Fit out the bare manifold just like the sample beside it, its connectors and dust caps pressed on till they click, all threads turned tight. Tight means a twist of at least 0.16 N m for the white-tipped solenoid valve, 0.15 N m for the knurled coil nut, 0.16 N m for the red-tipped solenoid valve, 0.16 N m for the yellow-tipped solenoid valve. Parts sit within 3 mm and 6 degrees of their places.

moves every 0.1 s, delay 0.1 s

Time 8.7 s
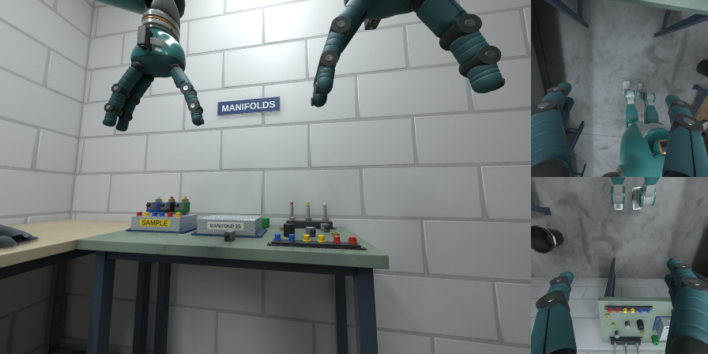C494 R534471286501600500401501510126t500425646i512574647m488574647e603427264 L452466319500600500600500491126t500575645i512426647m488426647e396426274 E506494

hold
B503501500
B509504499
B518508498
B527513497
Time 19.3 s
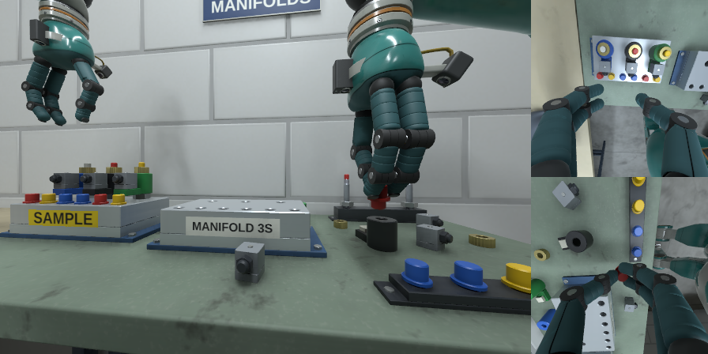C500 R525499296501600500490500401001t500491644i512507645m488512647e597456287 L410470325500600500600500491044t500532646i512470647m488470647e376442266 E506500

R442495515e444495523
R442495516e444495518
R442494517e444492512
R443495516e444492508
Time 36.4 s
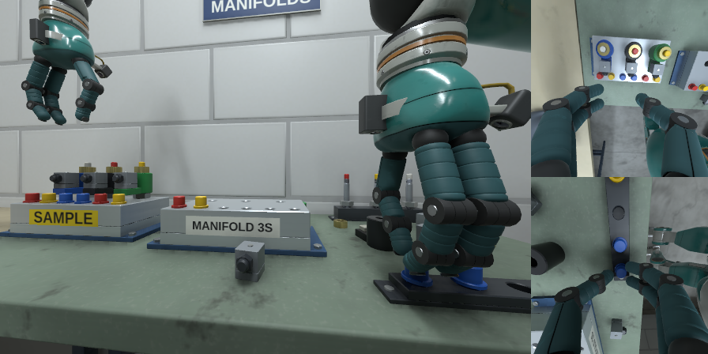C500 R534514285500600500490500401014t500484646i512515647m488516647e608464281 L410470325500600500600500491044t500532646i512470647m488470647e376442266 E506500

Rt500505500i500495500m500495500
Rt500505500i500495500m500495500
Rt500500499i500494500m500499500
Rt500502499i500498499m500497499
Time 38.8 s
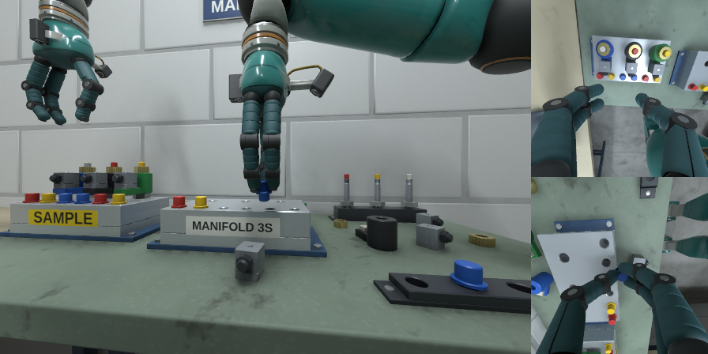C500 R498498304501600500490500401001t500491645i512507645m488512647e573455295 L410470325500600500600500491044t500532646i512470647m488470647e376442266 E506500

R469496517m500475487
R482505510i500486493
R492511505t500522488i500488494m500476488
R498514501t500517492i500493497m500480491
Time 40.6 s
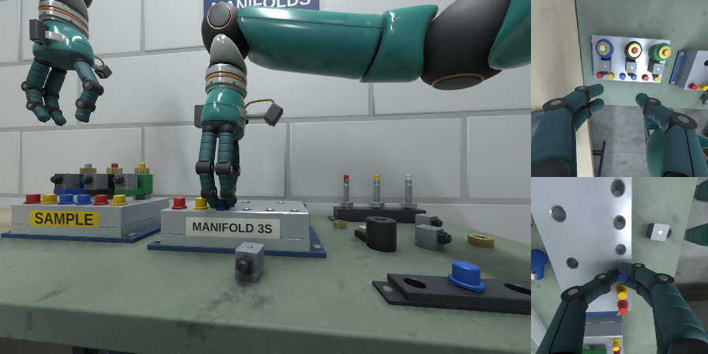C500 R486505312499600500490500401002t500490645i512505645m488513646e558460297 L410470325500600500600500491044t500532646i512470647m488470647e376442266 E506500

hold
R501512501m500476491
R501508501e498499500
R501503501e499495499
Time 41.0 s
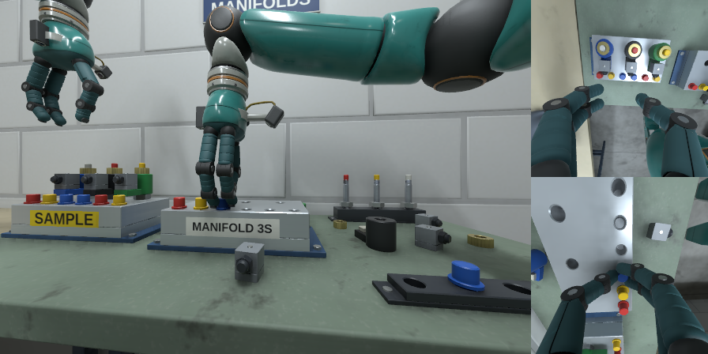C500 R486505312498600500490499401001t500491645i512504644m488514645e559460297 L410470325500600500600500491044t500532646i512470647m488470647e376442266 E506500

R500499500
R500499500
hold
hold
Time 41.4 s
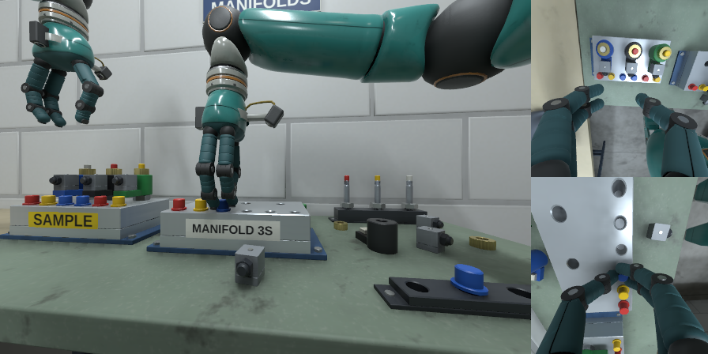C500 R486506311499600499490499401000t500491645i512503644m488514646e559459297 L410471325500600500600500491044t500532646i512470647m488470647e376442266 E506500

Rt500513494i500497499m500487495
Rt500499500i500505503m500499500
Rt500498500i500507503m500501500
Rt500497500i500508503m500503500
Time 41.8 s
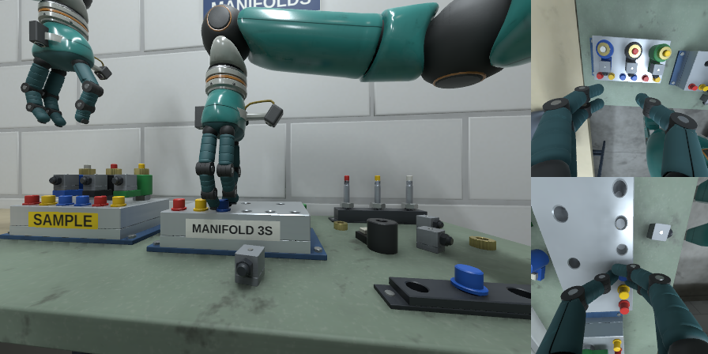C500 R487505312500600500490500401000t500489645i512498642m488515647e558459297 L410471325500600500600500491044t500532646i512470647m488470647e376442266 E506500

Rt500497499i500509502m500503499
Rt500493500i500517503m500507499
Rt500493500i500521504m500507499
Rt500494501i500523505
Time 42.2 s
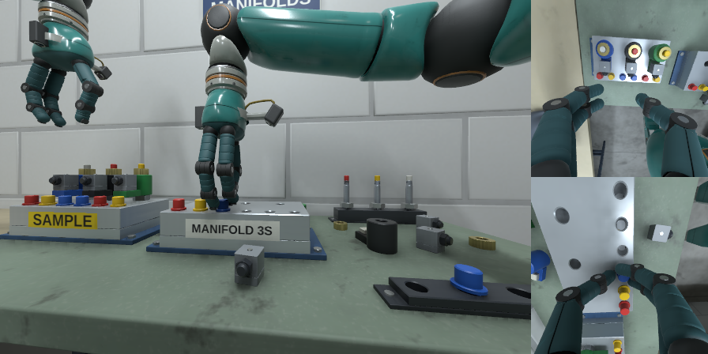C500 R487505312500600500490500401015t500483645i512511644m488521646e558459297 L410471325500600500600500491044t500532646i512470647m488470647e376442266 E506500

Ri500517504m500500501
Ri500503502m500496501
R501495500i500497500
R501487500i500494500
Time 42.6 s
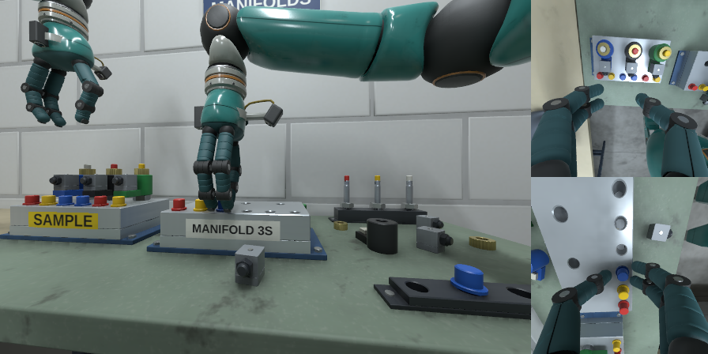C500 R487505311500600500490500401024t500480645i512523647m488520647e558458297 L410471325500600500600500491044t500532646i512470647m488470647e376442266 E506500

R505482498
R514481493i500498500
R529487487e529491497
R544497481e547488493
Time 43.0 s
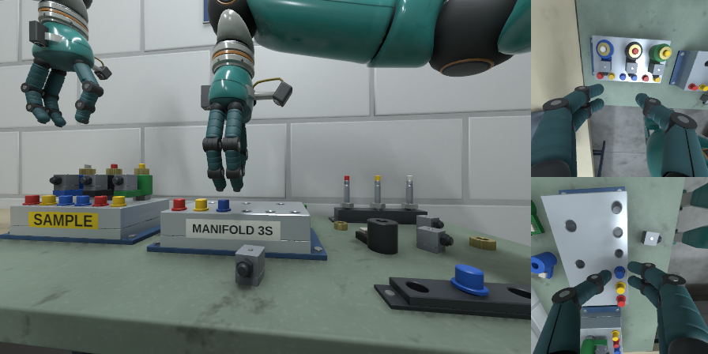C500 R493497308500600501490501401021t500480645i512519647m488519647e565454296 L410470325500600500600500491044t500532646i512470647m488470647e376442266 E506500

R552505476e556492488
R555506473
R556507473
R556506474
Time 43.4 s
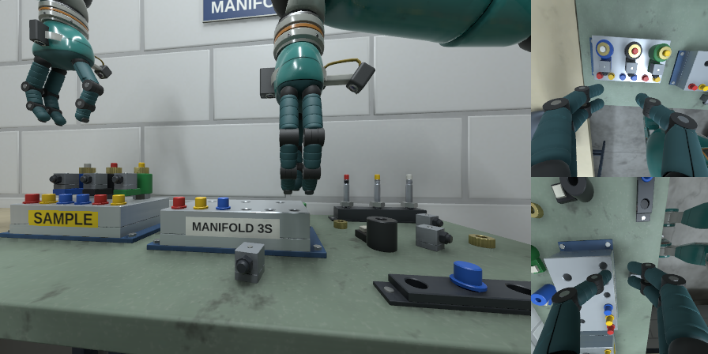C500 R517499297500600501490501401021t500480645i512519647m488519647e590453289 L410470325500600500600500491044t500532646i512470647m488470647e376442266 E506500

R555507474
R554507475e552502465
R545509479e543501466
R531513485e530504474
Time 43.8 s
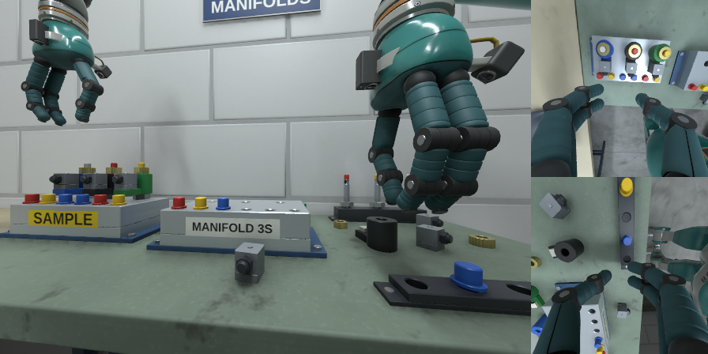C500 R539503286500600501490501401021t500480645i512519647m488519647e612454275 L410470325500600500600500491044t500532646i512470647m488470647e376442266 E506500

R518516492
R507518498
R501515500
hold
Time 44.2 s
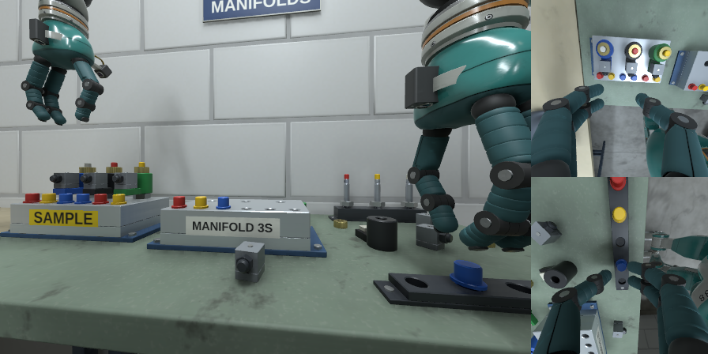C500 R544509284500600500490500401021t500480645i512519647m488519647e617457271 L410470325500600500600500491044t500532646i512470647m488470647e376442266 E506500

hold
R500500501
hold
hold
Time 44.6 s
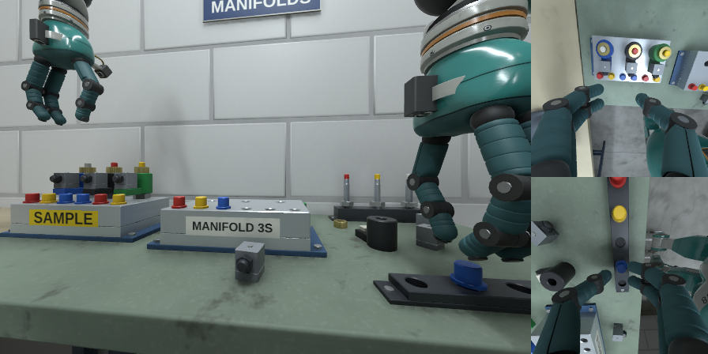C500 R544510284500600500490500401021t500480645i512519647m488519647e617458271 L410470325500600500600500491044t500532646i512470647m488470647e376442266 E506500

hold
R499506499
R499512499t500504500i500495500m500495500
R500514500t500505500i500494500m500494500
R500512500t500505500i500494500m500494500
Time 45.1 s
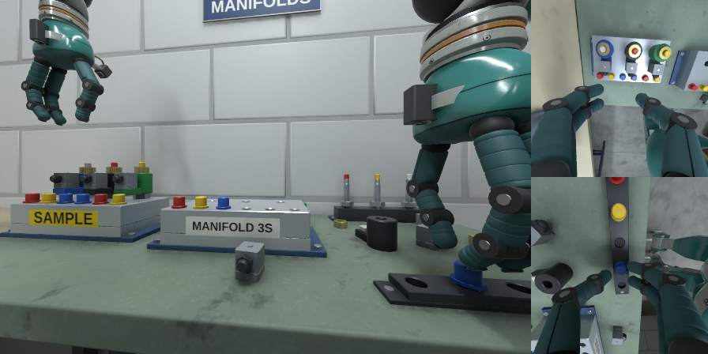C500 R544512284500600500490500401020t500481645i512518647m488518647e617459272 L410470325500600500600500491044t500532646i512470647m488470647e376442266 E506500

R500507500t500505500i500494500m500494500
R500502500t500505500i500494500m500494500
Rt500505500i500494499m500494499
Rt500502499i500497499m500497499
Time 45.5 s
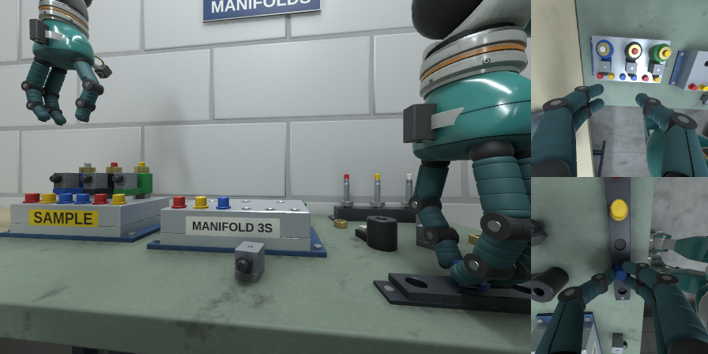C500 R544516284500600500490500401008t500487646i512512647m488512647e617461272 L410470325500600500600500491044t500532646i512470647m488470647e376442266 E506500

Rt500505497i500496497m500496497
Rt500509496i500493497m500493497
Rt500509496i500493497m500493497
R500499500
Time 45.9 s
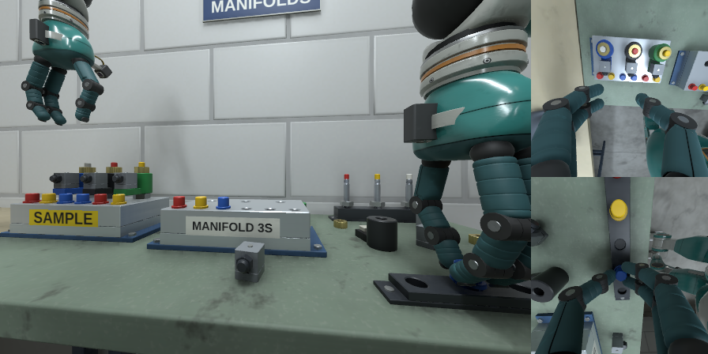C500 R544516284500600500490500401006t500488645i512511647m488511647e617461272 L410470325500600500600500491044t500532646i512470647m488470647e376442266 E506500

R500495500
R500490500m500492497
R500487501t500507497
R500488500
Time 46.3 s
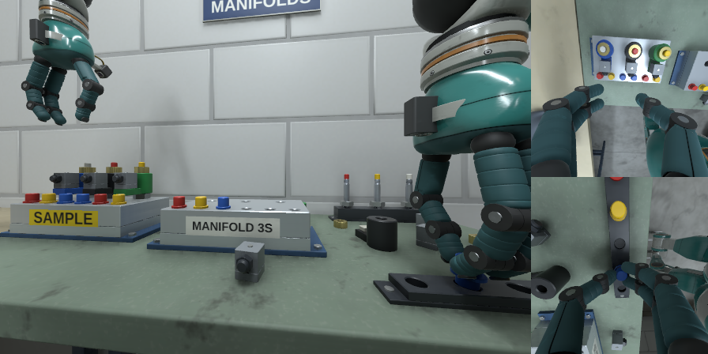C500 R544513284500600500490500401005t500488645i512511647m488511647e617459272 L410470325500600500600500491044t500532646i512470647m488470647e376442266 E506500

R500493500
hold
R500500500
hold
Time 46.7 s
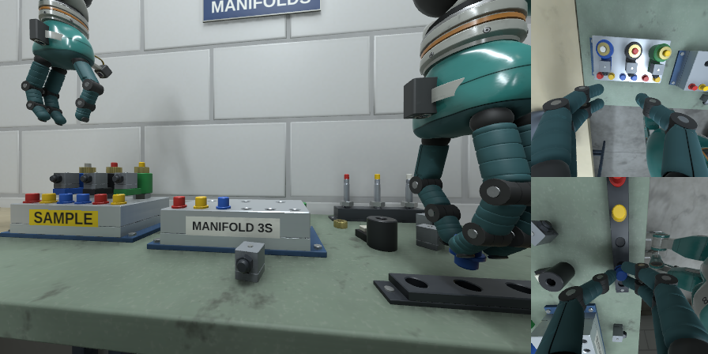C500 R544510284500600500490500401005t500488645i512511647m488511647e617458272 L410470325500600500600500491044t500532646i512470647m488470647e376442266 E506500

R499500500t500510496i500491496m500491496
R493498503t500518491i500484493m500484493
R485495508t500524486i500479489m500479489
R472490515t500524486e472495524
R460486521i500479490m500479490e462491530
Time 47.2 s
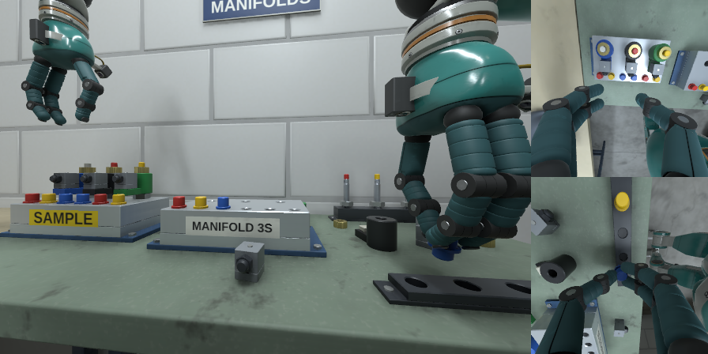C500 R537508288500600500490500401003t500490644i512510646m488510646e610458278 L410470325500600500600500491044t500532646i512470647m488470647e376442266 E506500

R452484525m500479489
R449484526
R449483526
R449483526
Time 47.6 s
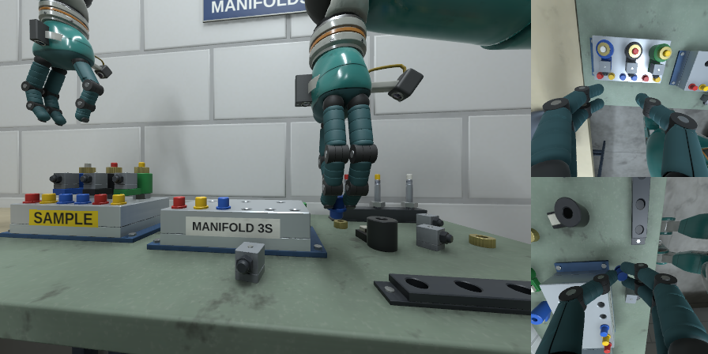C500 R518502298501600499490500401002t500490644i512509646m488510646e594455288 L410470325500600500600500491044t500532646i512470647m488470647e376442266 E506500

R451483525
R456486523e454489508
R468495517
R480504510
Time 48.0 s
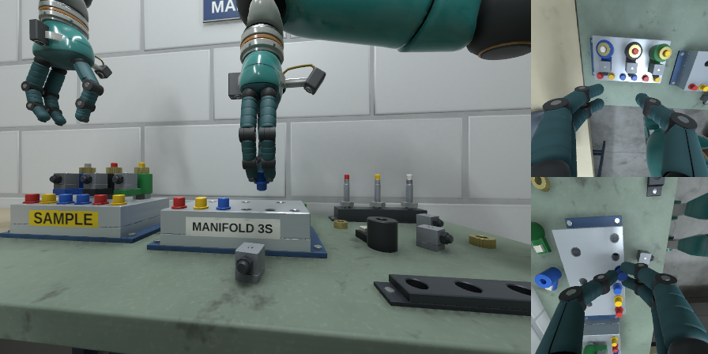C500 R497496309501600500490500401002t500490644i512509646m488510646e568451295 L410470325500600500600500491044t500532646i512470647m488470647e377442266 E506500

R492512505
R498515502
R500511500
hold
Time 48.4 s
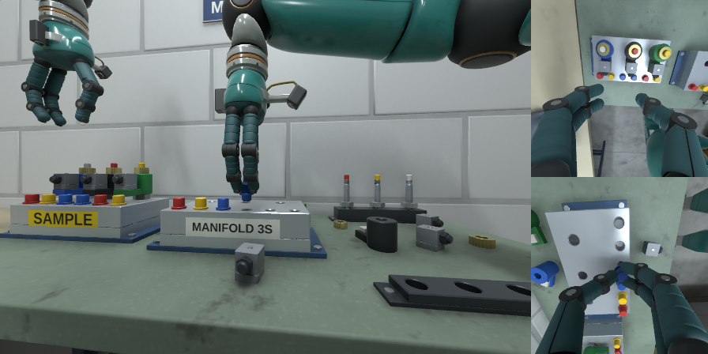C500 R494501310500600500490500401002t500490644i512509646m488510646e566454296 L410470325500600500600500491044t500532646i512470647m488470647e376442266 E506500

hold
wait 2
R500504499
R500508498
R500510500
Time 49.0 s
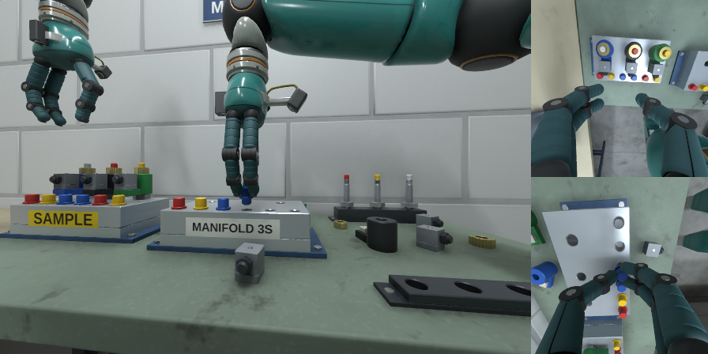C500 R495502310500600500490500401002t500490644i512509646m488510646e566455296 L410470325500600500600500491044t500532646i512470647m488470647e376442266 E506500

R500510503
R500511503
R501513503
R501514503
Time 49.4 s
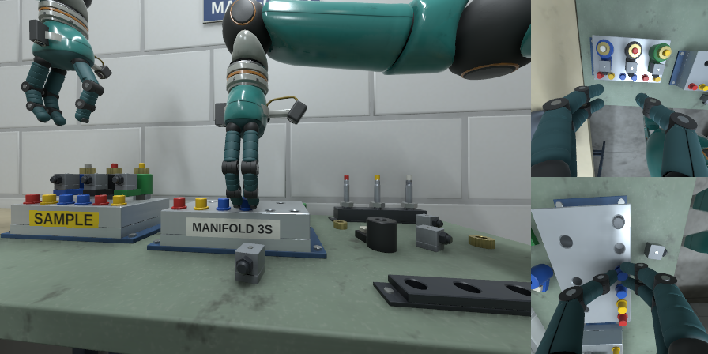C500 R494505310500600500490500400002t500490644i512509646m488510646e567457296 L410470325500600500600500491044t500532646i512470647m488470647e376442266 E506500

R501518503
R501518503
hold
R500513503
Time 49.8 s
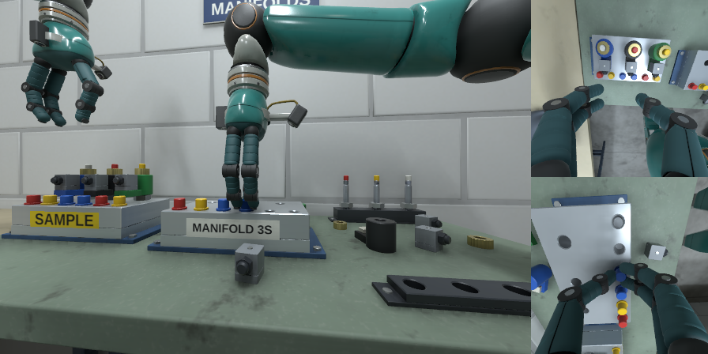C500 R494506310499600500490500400003t500488644i512508644m488508644e567458297 L410470325500600500600500491044t500532646i512470647m488470647e376442266 E506500

R500508503
R501504502
R501500502e502496499
R500499502
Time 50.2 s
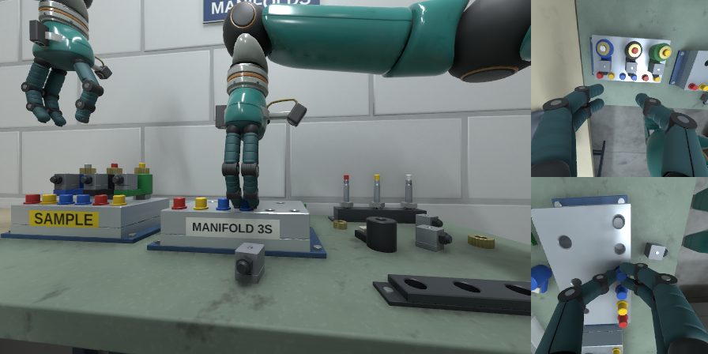C500 R495505310500600499490499401003t500488644i512508645m488509645e567457296 L410470325500600500600500491044t500532646i512470647m488470647e376442266 E506500

hold
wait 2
Rt500522488i500483492m500483492
Rt500510495i500494497m500493497
Rt500496500i500506500m500505500
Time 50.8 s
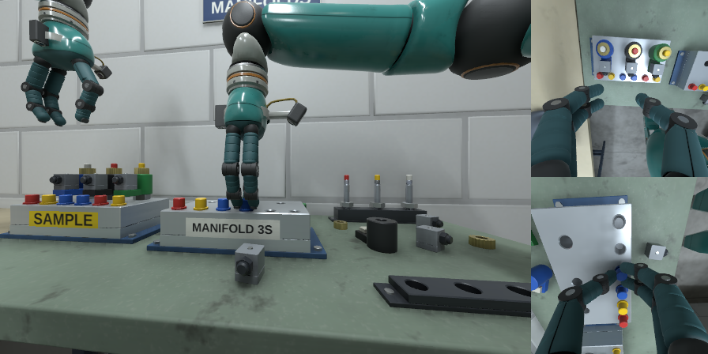C500 R495506310500600499490500401003t500489644i512509645m488509645e566456296 L410470325500600500600500491044t500532646i512470647m488470647e376442266 E506500

Rt500491501i500510501m500510501
Rt500490501i500511501m500510501
Rt500493501i500509501m500509501
Rt500498501i500503501m500503501
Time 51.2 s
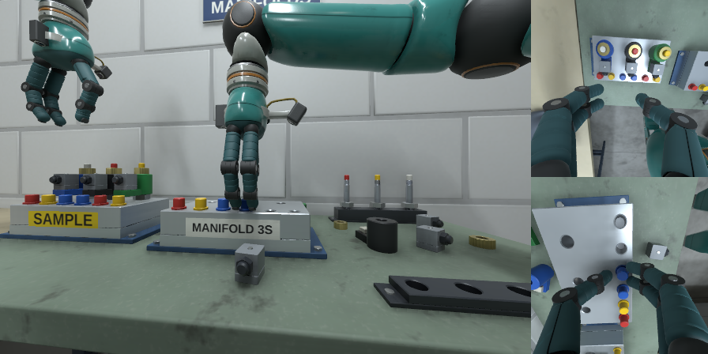C500 R495505310500600500490500401023t500479645i512520646m488519646e567456296 L410470325500600500600500491044t500532646i512470647m488470647e376442266 E506500

Ri500499500m500499500
R501496500t500501500m500498500
R500489500
R505483498
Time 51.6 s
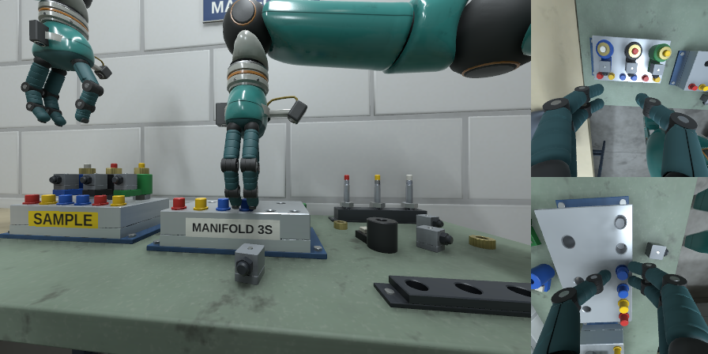C500 R495504311500600500490500401022t500480646i512519647m488519647e567456296 L410470325500600500600500491044t500532646i512470647m488470647e376442266 E506500

R513480495
R526484490
R541495485e541498492
R551503482e551500486
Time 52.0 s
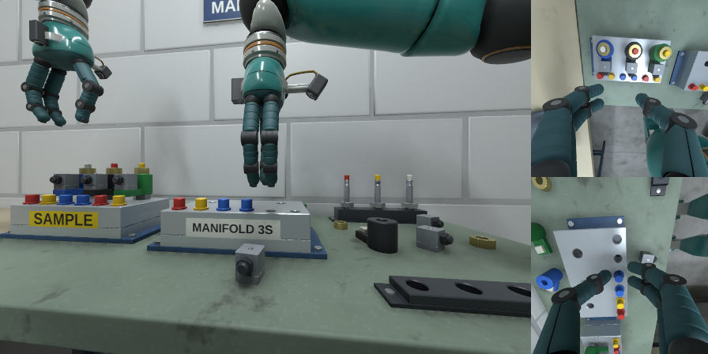C500 R506497306500600501490501401022t500480645i512519646m488519647e578452293 L410470325501600500600499491044t500532646i512470647m488470647e376442266 E506500

R555504480
R555504480
R555505480
R555505480
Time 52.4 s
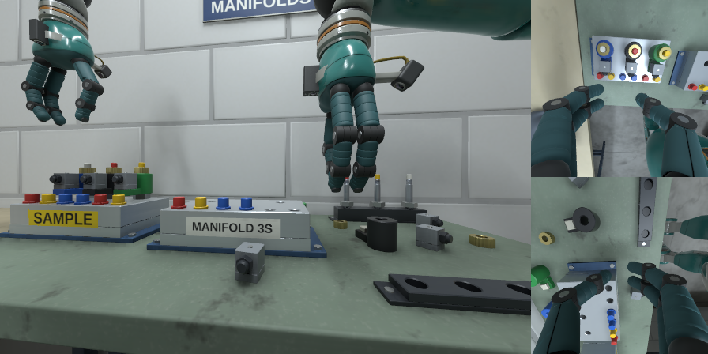C500 R527499299500600501490501401022t500480645i512519646m488519647e596453287 L410470325500600500600500491044t500532646i512470647m488470647e376442266 E506500

R555504480e550501460
R555504480e548498453
R555505480e544498447
R553505481e540497442
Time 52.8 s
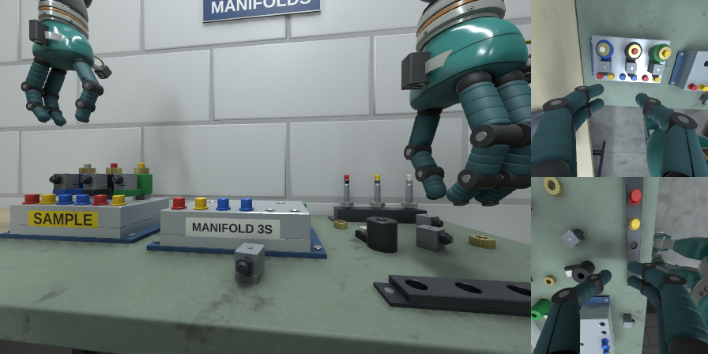C500 R554501288500600500490500401022t500480645i512519646m488519647e623454263 L410470325500600500600500491044t500532646i512470647m488470647e376442266 E506500

R551504482e533494439
R542506485500500500500
R529513489
R516517495
